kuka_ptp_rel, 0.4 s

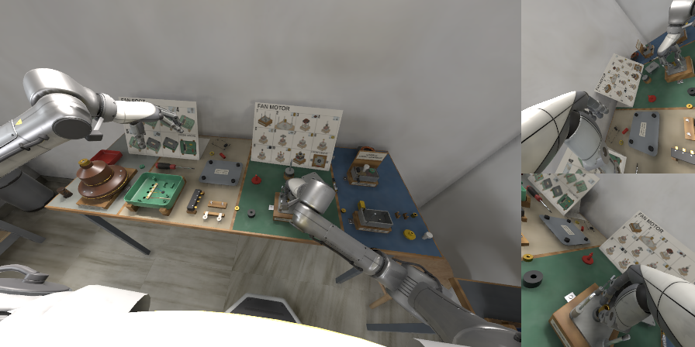R joints 23 26 -52 123 5 -85 48, 526 -56 83, 5 2 -100, 95 31 5, 7, tips 17 39 134, 26 63 135, 7 64 135, -11 46 60. L joints 9 81 4 133 77 -61 1, 541 385 338, 26 8 -96, -71 69 -14, 104, tips 9 10 133, 25 -112 135, 7 -113 135, -11 -113 131. Torso joints 786. Base. Head 7 49. Camera 132 12 682, 65 8 -75, 13 -99 0

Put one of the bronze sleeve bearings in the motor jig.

R: PTP_REL {A1 -0.21, A2 -0.01, A3 -0.10, A4 -0.63, A5 -0.21, A6 0.75, A7 -0.05}
R: GRIP(0.0)
